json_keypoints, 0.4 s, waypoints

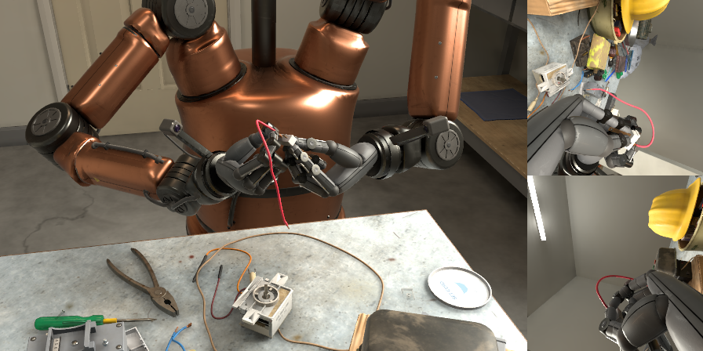R 533 -79 235, 10 69 72, 99 -8 -7, 0, tips 15 32 90, 17 43 91, 6 38 54, -8 36 48. L 536 -60 212, -2 -81 59, -52 51 68, 0, tips 13 -34 105, 20 -43 106, 5 -43 106, -8 -36 48. Camera 1094 -199 519, -85 15 -51, 18 98 0
{"right": {"points": [520.3, -161.5, 148.6, 522.6, -78.2, 235.5, 542.5, -79.8, 234.2], "thumb": [15.4, 32.5, 90.2], "index": [16.5, 43.0, 91.2], "middle": [5.8, 37.8, 54.3], "ring": [-8.5, 35.7, 48.3]}, "left": {"points": [539.2, 36.7, 141.6, 531.2, -55.0, 219.3, 541.5, -65.3, 205.6], "thumb": [12.6, -34.1, 104.8], "index": [19.8, -43.3, 105.8], "middle": [5.3, -43.2, 105.6], "ring": [-8.4, -35.8, 47.6]}}

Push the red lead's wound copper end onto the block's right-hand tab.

{"right": {"points": [519.8, -161.1, 148.7, 522.0, -77.8, 235.6, 542.0, -79.4, 234.2], "thumb": [15.5, 39.0, 87.2], "index": [17.3, 36.4, 87.6], "middle": [5.8, 37.8, 53.3], "ring": [-8.4, 35.7, 47.3]}, "left": {"points": [532.8, 29.8, 143.9, 528.8, -60.4, 223.6, 539.1, -70.7, 209.9], "thumb": [13.5, -43.7, 101.3], "index": [18.9, -39.9, 104.6], "middle": [4.4, -38.7, 103.1], "ring": [-8.3, -35.8, 47.7]}}
